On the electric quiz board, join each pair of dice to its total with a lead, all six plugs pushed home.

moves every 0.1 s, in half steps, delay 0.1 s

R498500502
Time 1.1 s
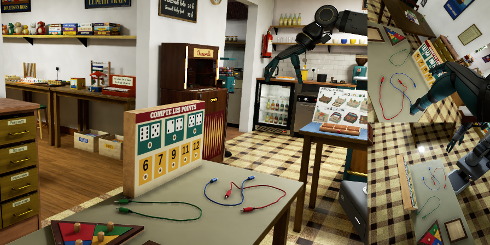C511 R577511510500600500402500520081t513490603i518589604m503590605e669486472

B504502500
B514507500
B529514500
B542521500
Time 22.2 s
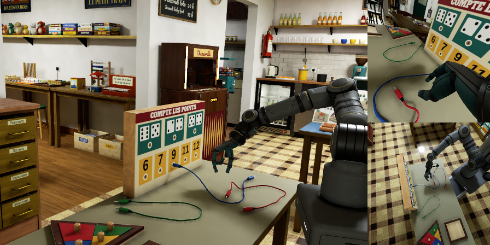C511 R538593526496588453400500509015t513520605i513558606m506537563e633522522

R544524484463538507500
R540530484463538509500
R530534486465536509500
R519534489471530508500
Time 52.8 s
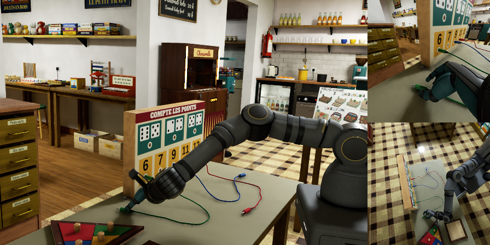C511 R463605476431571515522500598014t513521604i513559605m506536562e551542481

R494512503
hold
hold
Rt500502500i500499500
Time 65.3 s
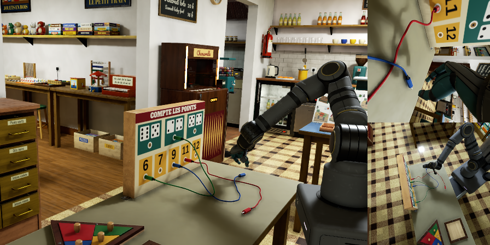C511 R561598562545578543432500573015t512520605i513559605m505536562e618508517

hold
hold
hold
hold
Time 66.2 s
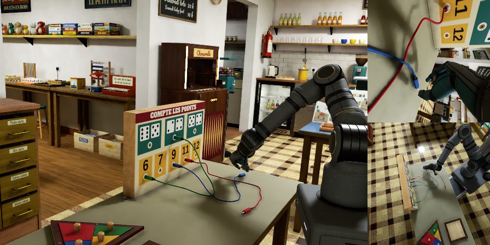C511 R561604562545579542431500573015t512520605i513559605m505536562e617512520

hold
hold
Rt500503500i500498500
Rt500506500i500495500
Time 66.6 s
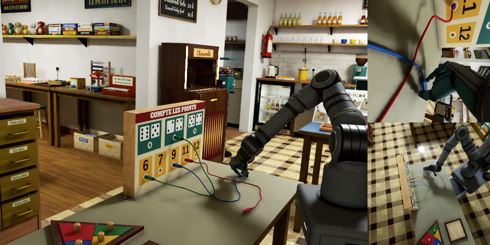C511 R561608562544579542431500572015t512520605i513559605m505536562e617515522

hold
Rt500505500i500495500
Rt500505500i500495500
Rt500505500i500495500
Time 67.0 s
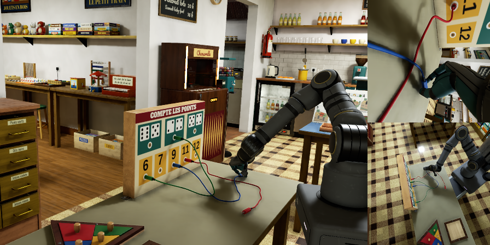C511 R561608562544579542431500572006t512526605i513554605m505537562e617515522

Rt500505500i500495500
Rt500502499i500498499
Rt501507497i501493497m500500499
Rt501512495i502488495m500500497
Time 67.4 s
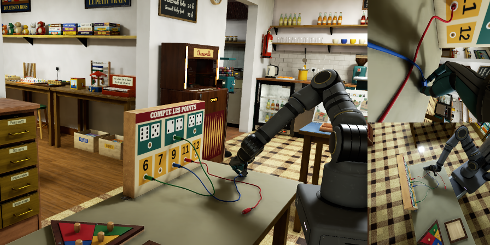C511 R561608562544579542431500572002t512529605i513551605m505537562e617515522

Rt501514495i502487495
Ri502488496
Rt502512496m500500497
hold
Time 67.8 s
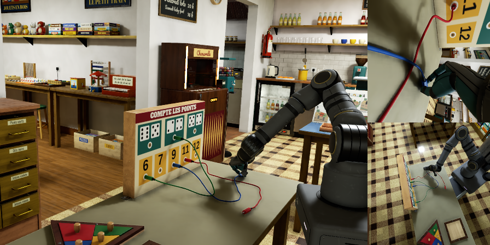C511 R561608562544579542431500572001t512530604i513550605m505537560e617515522

hold
Rm500500497
hold
hold
R500496500m500500498
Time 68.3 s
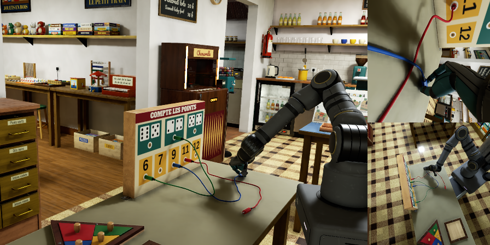C511 R561608562544579542431500572001t513530604i513550605m505537555e617515522

R500488500500498500500
R500472500498490500500
R500456498498478500500m500501498
R502442498498464500500e546446455
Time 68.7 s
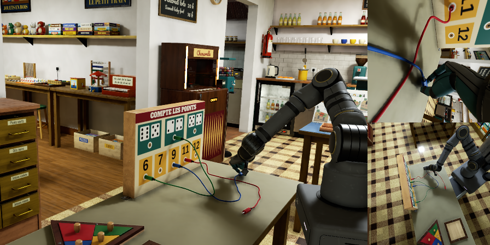C511 R561605562542580543428500570001t513530604i513550605m505537554e619512520

R502436498498454502500
R502434498498448502500
R500434498498444502500
R498434498498444500500
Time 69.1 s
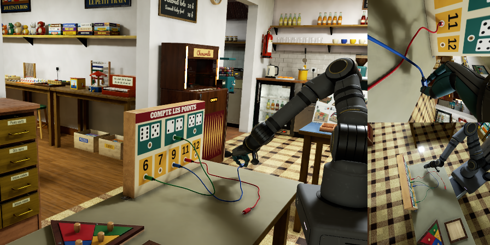C511 R561594562528580553412500547002t513530604i513550605m505538552e627503511

R494434499498444500500e532450429
R488436500498444500500e523458436
R482436501498444500500e516466443
R476440501498444500500
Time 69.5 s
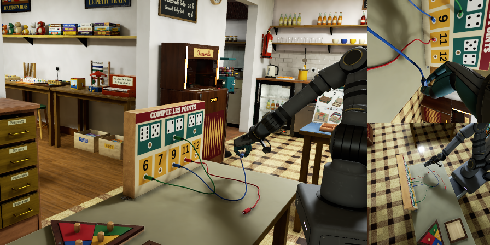C511 R559585562514581557403500523002t513530604i513550605m505538552e631496501

R470442502498444500500
R462448503498442500500
R456454506498442500500
R451460507498442500500
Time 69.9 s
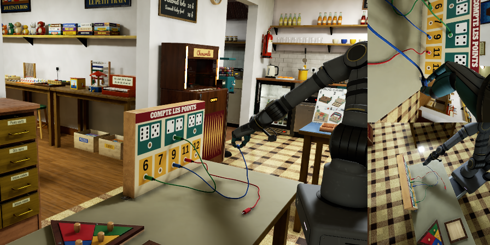C511 R553576562495581558400500491002t513530604i513550605m505538552e629493496

R447466508498444500500
R443472508498444500500
R441476509498444498500
R439480511498444498500
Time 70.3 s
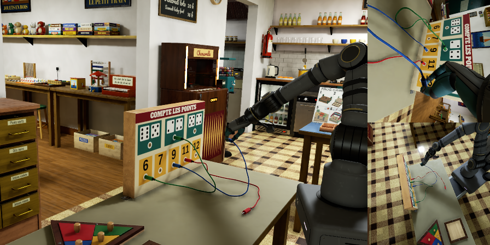C511 R545572563480582554406500466002t513530604i513550605m505538552e626495501

R439480511498444498500
R439482515498444500500
R440484517500444500500
R440486521500444500500
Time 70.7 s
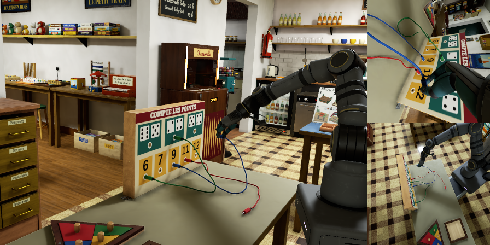C511 R535569565466582545420499440002t513530604i513550605m505538552e622501509

R441490523500446498500
R445492524500450498500
R453496523500458498500
R466498519500470498500
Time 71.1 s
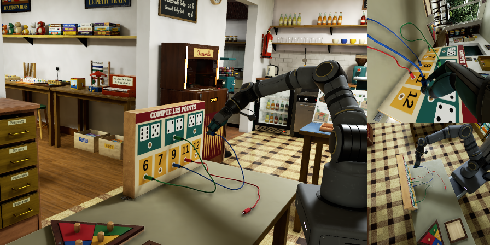C511 R526568568455583533441500419002t513530604i513550605m505538552e613510518

R480500513
hold
hold
hold
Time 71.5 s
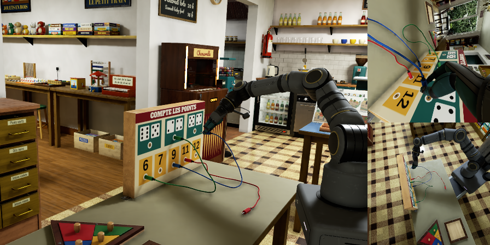C511 R524568569454583531445500417002t513530604i513550605m505538552e610514521

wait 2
R494500503503500506500
R489500506508498511500
R481502511508498513500
R478504513510498513500
R478502513
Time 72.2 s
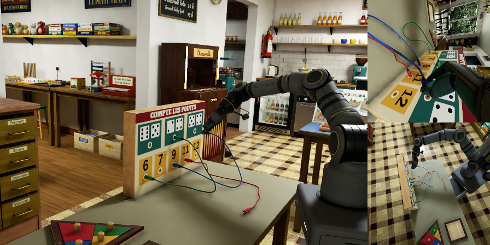C511 R522568570450580533445500416002t513530604i513550605m505538552e610515522

R479500511505500505500
R483500510
R487500508
R489500506
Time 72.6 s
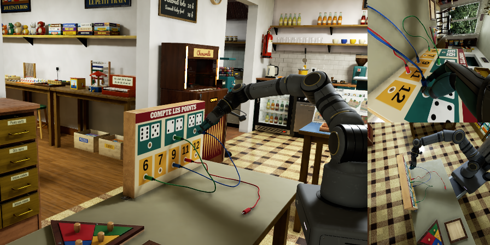C511 R519568572447578535446500416002t513530604i513550605m505538552e608517523

R489498506
hold
R494500503
hold
